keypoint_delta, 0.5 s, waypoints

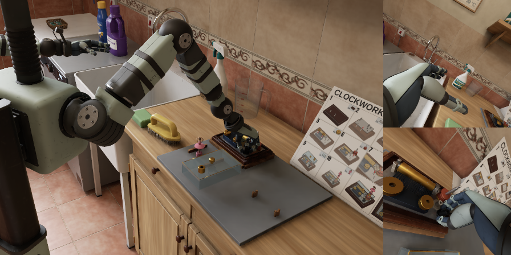R 208 705 1056, 2 100 1, 99 -3 17, 16, tips 12 24 104, 20 52 105, 5 53 105, -9 36 48. L -342 490 1414, 93 15 -33, -33 0 -94, 81, tips 13 10 103, 18 -89 104, 3 -89 105, -11 -90 102. Base. Camera 761, 2 51 86, 100 -3 0

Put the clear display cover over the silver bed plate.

R501501500485500497513499502t500495500i499511501m500507500r500498507 L500500499 B500500499
